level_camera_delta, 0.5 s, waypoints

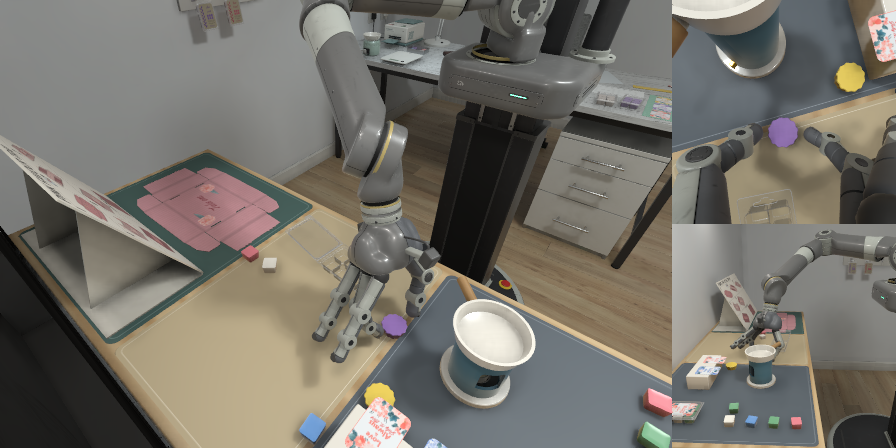R 96 497 370, 16 94 -31, -85 -3 -53, 54, tips 0 -40 176, 30 125 157, 0 37 178, -30 124 158. Base. Camera 535, 0 63 78, 100 0 0

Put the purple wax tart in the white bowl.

R500509500500500500483t500509500i500499500m500491500r500500499 B500500500
